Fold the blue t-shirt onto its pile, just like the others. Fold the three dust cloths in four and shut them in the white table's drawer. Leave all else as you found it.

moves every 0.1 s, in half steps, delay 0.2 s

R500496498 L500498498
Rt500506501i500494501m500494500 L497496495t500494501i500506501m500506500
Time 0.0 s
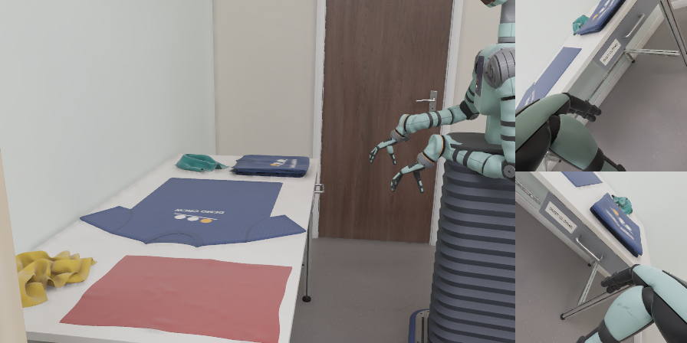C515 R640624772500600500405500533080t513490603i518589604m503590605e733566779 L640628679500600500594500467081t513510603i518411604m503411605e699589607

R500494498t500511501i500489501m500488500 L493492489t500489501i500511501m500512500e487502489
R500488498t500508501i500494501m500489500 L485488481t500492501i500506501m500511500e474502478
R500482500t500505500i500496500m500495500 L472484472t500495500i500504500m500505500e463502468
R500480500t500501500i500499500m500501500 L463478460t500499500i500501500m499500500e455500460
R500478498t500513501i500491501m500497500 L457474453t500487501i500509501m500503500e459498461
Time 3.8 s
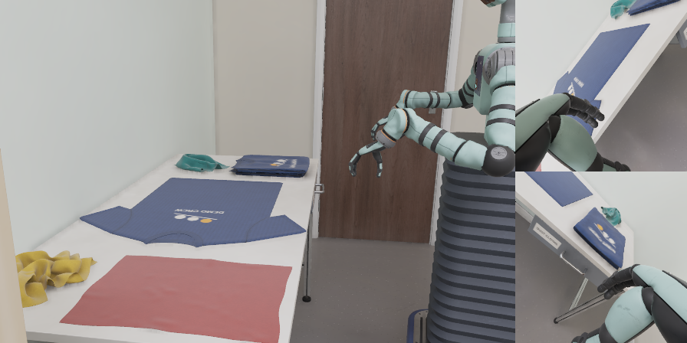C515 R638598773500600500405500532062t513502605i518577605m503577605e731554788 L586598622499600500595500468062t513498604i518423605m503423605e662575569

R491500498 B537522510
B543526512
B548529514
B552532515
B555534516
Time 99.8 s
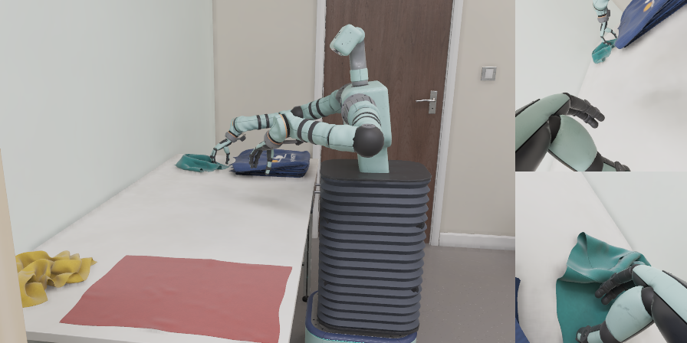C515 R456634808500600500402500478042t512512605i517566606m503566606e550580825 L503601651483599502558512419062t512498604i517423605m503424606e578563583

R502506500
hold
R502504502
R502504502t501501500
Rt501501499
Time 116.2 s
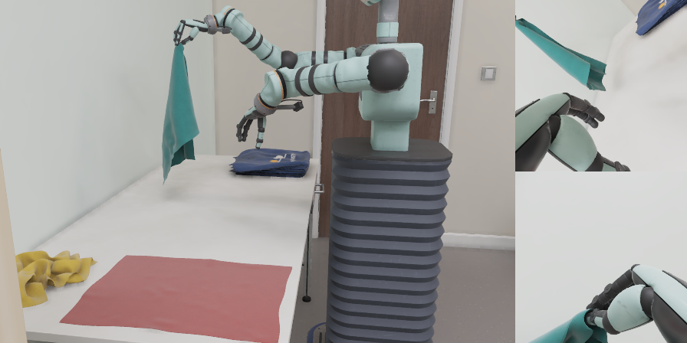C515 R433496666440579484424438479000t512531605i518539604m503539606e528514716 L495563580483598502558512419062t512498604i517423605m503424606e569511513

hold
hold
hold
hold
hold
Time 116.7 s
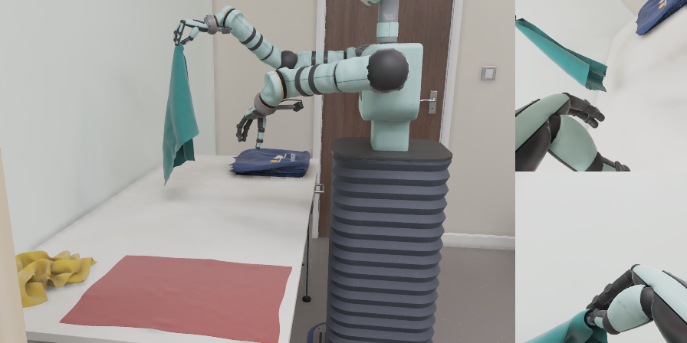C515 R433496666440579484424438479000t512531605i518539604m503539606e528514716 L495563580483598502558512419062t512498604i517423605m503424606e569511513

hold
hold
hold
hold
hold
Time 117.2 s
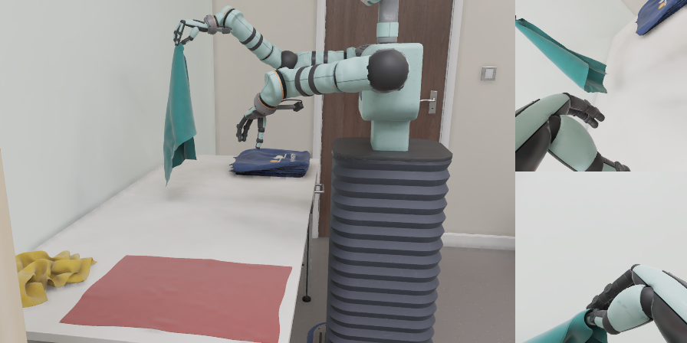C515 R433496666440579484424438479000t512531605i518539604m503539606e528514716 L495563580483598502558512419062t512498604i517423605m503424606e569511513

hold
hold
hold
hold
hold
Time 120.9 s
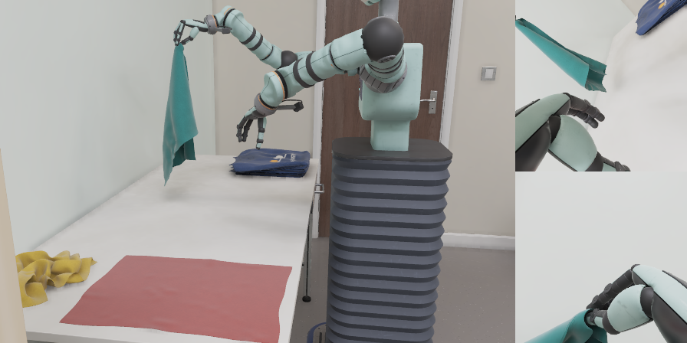C515 R433496666440579484424438479000t512531605i518539604m503539606e528514716 L495563580483598503558512419062t512498604i517423605m503424606e566495516

Le494492504
hold
Lt500499500m500501500
Lt500498500e494494504
L502498504502498500500t501486500i500508500m500505499
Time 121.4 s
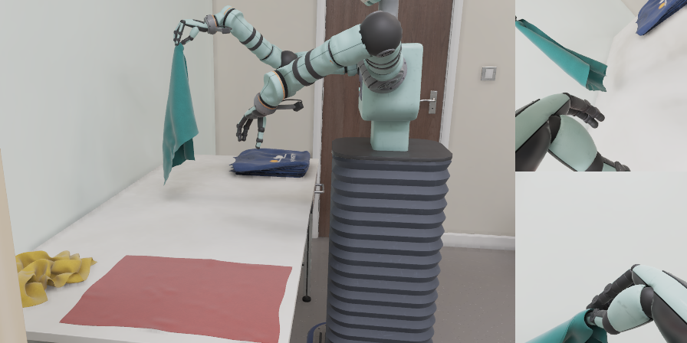C515 R433496666440579484424438479000t512531605i518539604m503539606e528514716 L495563580482598503558512419062t512498604i517423605m503424606e566493517

R506496502500502500500 L502498506504498500500t500497500i500503500m500503500
R508496501 L506500506504496500500t500489500i500506500m500504500
R510496501500502500500 L507500508508494499500t500504500i500499500m500499500
R512496503500504500500 L507502512510494497500m500499500
R512496503500504500500 L507504514512492497500
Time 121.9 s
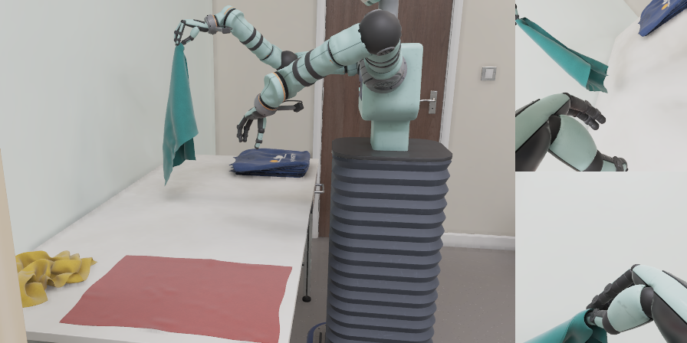C515 R434496666441579484424438479000t512531605i518539604m503539606e528514716 L495564581483598505559514421050t513490605i517428606m503428605e566492517

R514496501500504502500 L507504516514490499500
R514498503500506500500 L507506518516488499500
R516498503500506500500 L507506518518486497500
R518496501500506500500 L507506520520486497500
R518496501500506500500 L509508521520486499500
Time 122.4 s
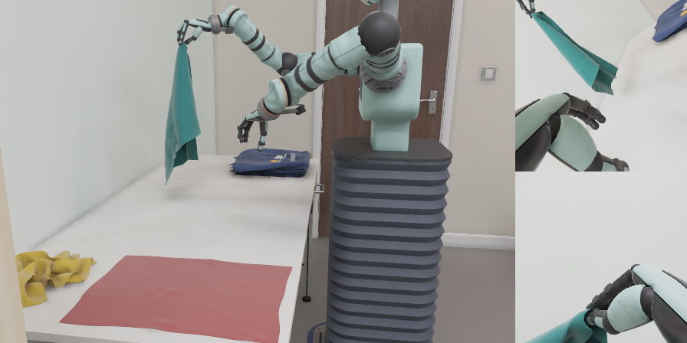C515 R436496666440579487423438483000t512531605i518539604m503539606e528516717 L496566584484597515566522429054t513494605i517427606m503427605e565493517

R518496501500508500500 L511510521522486499500
R518496501498508500500 L511508521522484497500
R520496501498506500500 L509508521522484497500
R520496503500506500500 L509508521522484499500
R518498503500508500500 L509508521522484499500e505546492
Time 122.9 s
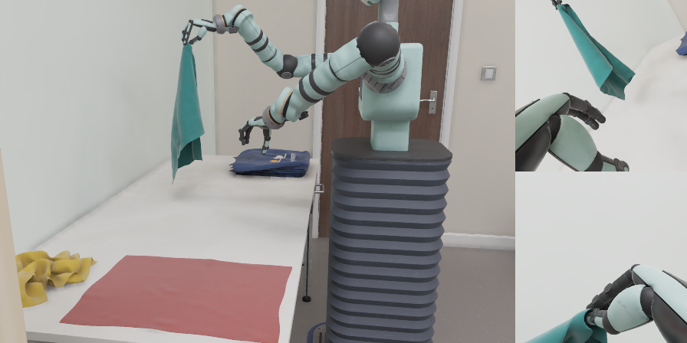C515 R440496666439579490422438488000t512531605i518539604m503539606e529518717 L498569590483593532576533444055t513494605i517427606m503427605e565499515

R518498501500508500500 L509508521522484499500e506548494
R518496501500506500500 L509508521522486497500e513558491
R518496503500506500500i495474482 L509510519522486497500e514562495
R518496503500508500500 L509510519520484499500e512562499
R518498501500508500500 L509508521520484499500e516564499
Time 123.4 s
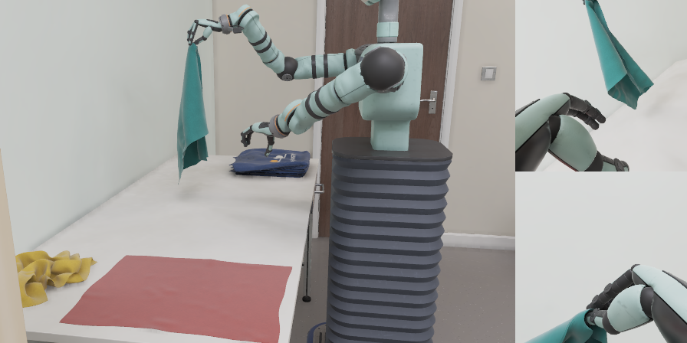C515 R445496666438579494422438493000t512531605i518539604m503539606e529520717 L500571596480585548584540463055t513494605i517427606m503427605e568512513

R518496501500506500500 L507508522522486497500
R516496503500508500500 L507508522522486497500
R516498503500508500500 L507508522522484497500
R518496501500506500500 L507508522520484499500
R518496501500506500500 L508508524520486499500
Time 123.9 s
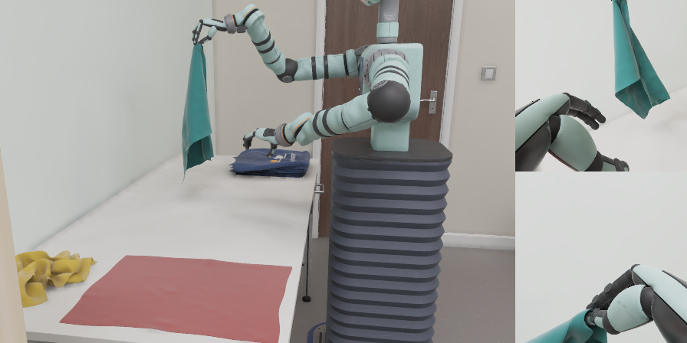C515 R449496666438579499421438499000t512531605i518539604m503539606e529521716 L501574602474575561589543485055t513494605i517427606m503427605e572530513

R518496501500508500500 L508508524522486497500
R516496503500508500500 L505508522522484497500
R516496501500508500500 L505508522520484499500
R518498501500508500500 L506510526520486499500
R522498501500510500500 L504510532522486497500
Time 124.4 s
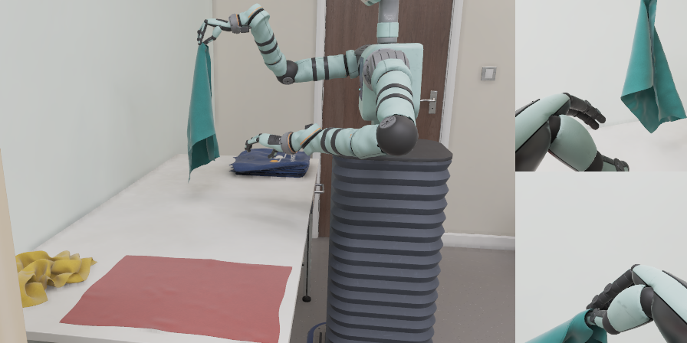C515 R453496666438579503422438504000t512531605i518539604m503539606e529523714 L502577608466562571591542507055t513494605i517427606m503427605e580550519

R522496501500510500500 L504512534522486497500
R522496501500510500500e499502488 L504512534520484497500e528562554
R524496500500512500500e499502488 L504510536520484497500e526558558
R524496502500512500500 L502510536520486499500e530556564
R522498503500510500500 L502512534520486499500e533554570
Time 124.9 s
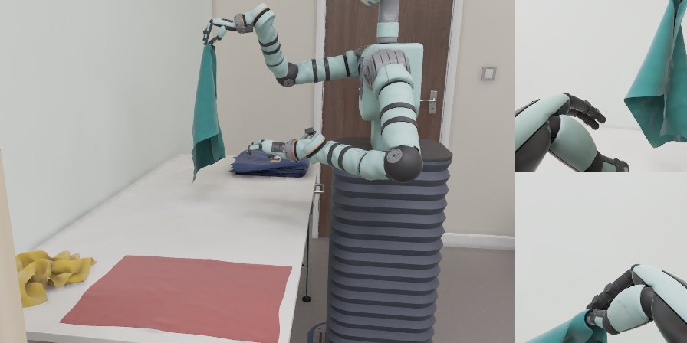C515 R458496666439579508422438511000t512531605i518539604m503539605e529525711 L502580616457548577589536528055t513494605i517427606m503427605e588569532

R522498501500510500500e499500488 L500512534522484497500e533548574
R522498501502512500500e499496490 L498510536522484497500
R520496501502512500500e499496490 L498510536520486497500
R520496501500510500500e499500486 L500512536520486497500
R522496501500510500500e501508480 L500510536522484499500
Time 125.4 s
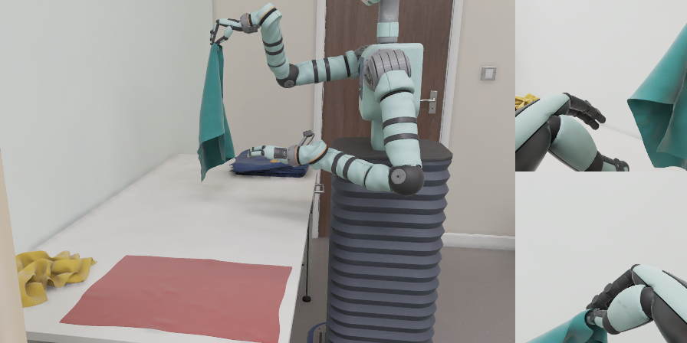C515 R463496666440578515424438519000t512531605i518539604m503539605e529525707 L501584626446533578584526547055t513494605i517427606m503427605e597582552

R522496501500510500500e500508476 L498510536520484499500e528518582
R520498499500510500500e502508476 L498510534520486497500e519512573
R518498499500510500500e503508478 L500508532518488497500
R516498499500510500500e503508480 L500508528516488497500
R514498501500508500500 L500506524514490497500
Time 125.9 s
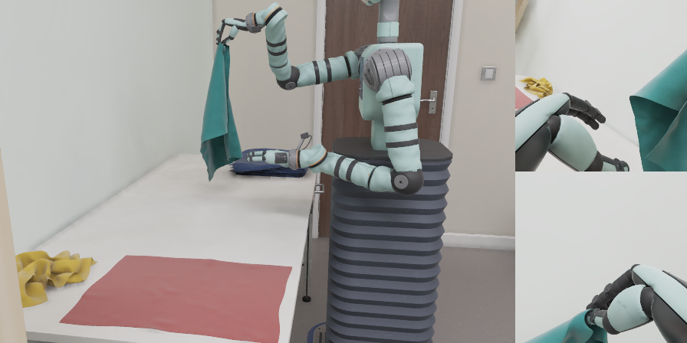C515 R468496666441579520426438526000t512531604i518539604m503539605e529527702 L500587635436519575577512563055t513494605i517427606m503427605e604589574

R514498501500506500500 L499504520512492499500
R512496499500506500500 L499504516510494499500
R510496499 L501504512508494499500e497500518
R506496500500504500500 L503500508506496500500e492502503
R504496500 L502498506e492504497
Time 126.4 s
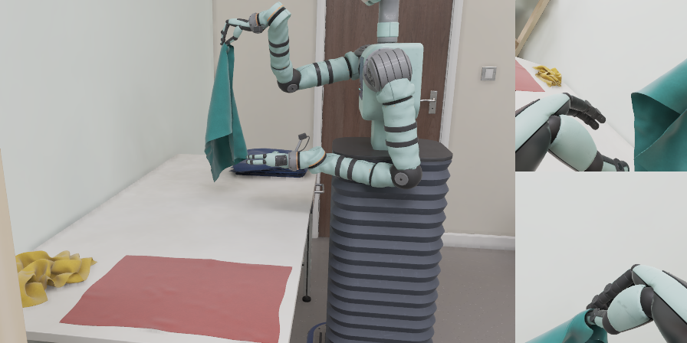C515 R471496666443579524428438531000t512531604i518539605m503539605e530529697 L499589641430511571572503570055t513494605i517427606m503427605e608589589

L500498504e494502496
R504498500 Le496500498
hold
L504498500500498500500
hold
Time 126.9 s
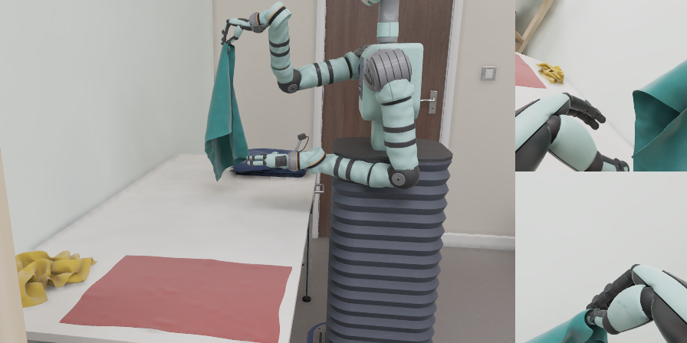C515 R472496666444579525428438532000t512531604i518539605m503539605e530529696 L498589643429509570570500571055t513494605i517427606m503427605e606589589

hold
hold
hold
hold
hold
hold
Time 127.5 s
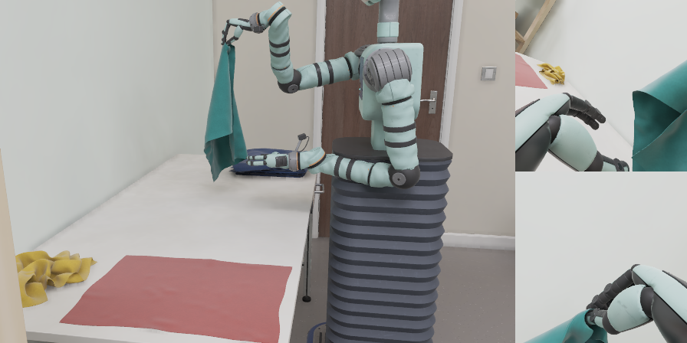C515 R472496666444579525428438532000t512531604i518539605m503539605e530529696 L499590643428509569569500572055t513494605i517427606m503427605e607589589

hold
hold
hold
hold
hold
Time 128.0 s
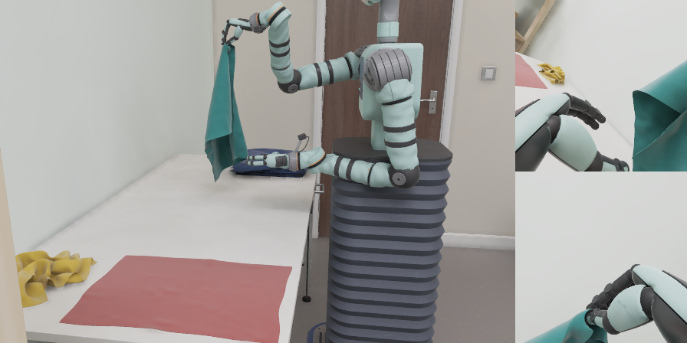C515 R472496666444579525428438532000t512531604i518539605m503539605e530529696 L499590643428509569569500572055t513494605i517427606m503427605e607589589

hold
hold
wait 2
L500496500500502500500t500502500i500498500m500499500
L496496500500504500500t500506500i500494500m500495500
L492498501500508500500
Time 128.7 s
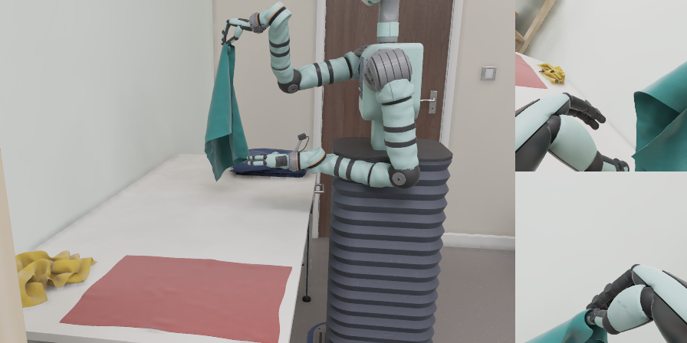C515 R472496666444579525428438532000t512531604i518539605m503539605e530529696 L499590643428509569569500572055t513494605i517427606m503427605e607589589

L488498501498512498500
L482496501498516498500
L478496501498520500500
L474498502498524498500
L470496502496528498500
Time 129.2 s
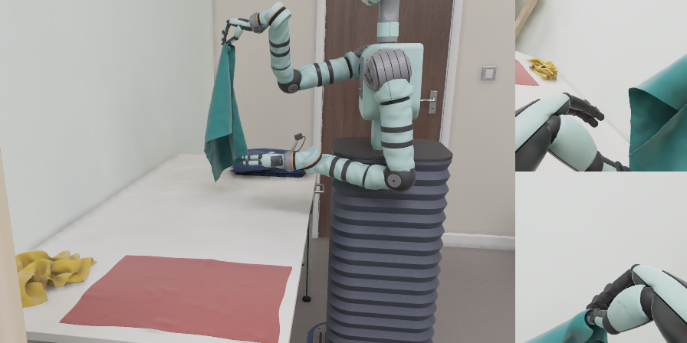C515 R472496666444579525428438532000t512531604i518539605m503539605e530529696 L495589643435510575576500565065t513500605i518422606m503422605e601590584

L466496502496528498500
L466498504496528498500
L468496506496530498500
L470496506496530498500
L472498508496530498500
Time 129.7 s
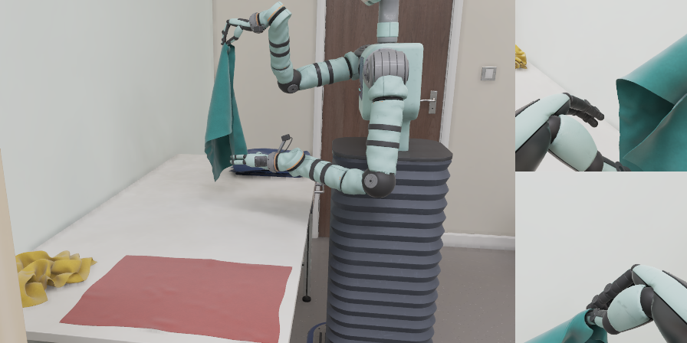C515 R472496666444579525428438532000t512531604i518539605m503539605e530529696 L487590644456513589590501544066t513500605i518422606m503422605e581588566

L475498512496528498500
L475498516496522498500
L478500524496516498500
L482502531
L486502537
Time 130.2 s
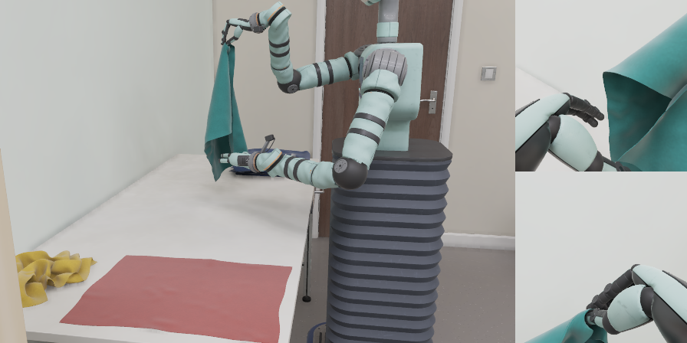C515 R472496666444579525428438532000t512531604i518539605m503539605e530529696 L479590647481516597598500519066t513500605i518422606m503422605e559578555

L493504541
L497504540
L498502536
L498502530e486500523
L498502524e485498519
